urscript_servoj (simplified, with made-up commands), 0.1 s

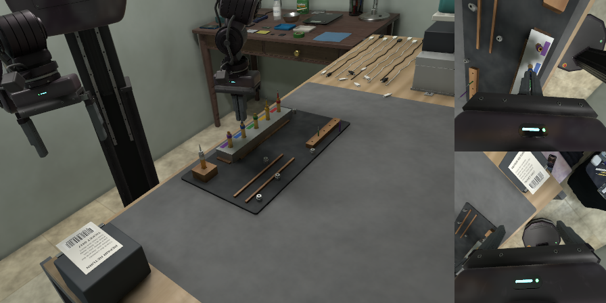R joints 10 -4 -24 113 2 -113 32, 460 -53 221, 16 7 -99, -16 -98 -10, 110. L joints 30 80 -58 119 -69 -21 -102, 318 340 102, 0 0 -100, -70 -72 0, 2. Torso joints 837. Base. Camera 1133 91 539, -82 20 -54, 31 94 -13
right: servoj([0.1755, -0.0625, -0.4216, 1.9662, 0.0381, -1.9766, 0.5633])
right: rq_move(0)
left: servoj([0.5231, 1.4019, -1.0198, 2.0813, -1.1992, -0.3671, -1.7823])
left: rq_move(250)
set_torso([0.837])
set_base([0.000, 0.000, 0.0000])

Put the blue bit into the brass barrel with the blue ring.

left: servoj([0.5198, 1.4015, -1.0218, 2.0786, -1.1932, -0.3690, -1.7866])
left: rq_move(255)
set_base([0.000, 0.000, -0.0006])
